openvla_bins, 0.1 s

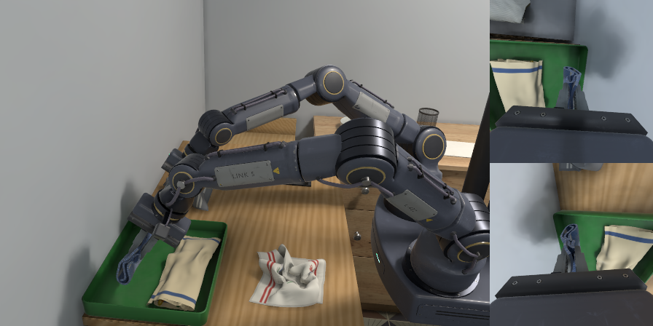R -194 93 1094, -57 79 24, 82 55 16, 12. L -221 181 920, -55 71 44, -83 -55 -15, 10. Base. Camera 706, 2 -89 -46

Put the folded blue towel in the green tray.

123 130 127 128 127 129 20 123 130 127 129 128 129 17 128 128 128
